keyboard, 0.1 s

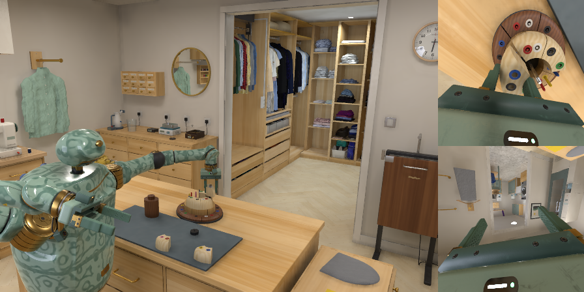R -240 375 758, 95 29 -11, 5 21 98, 110. L -38 674 1763, 1 100 0, -100 1 -3, 44. Base. Camera 1671, 0 23 97, 100 -1 0

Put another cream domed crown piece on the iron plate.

L> f2 w1 x10
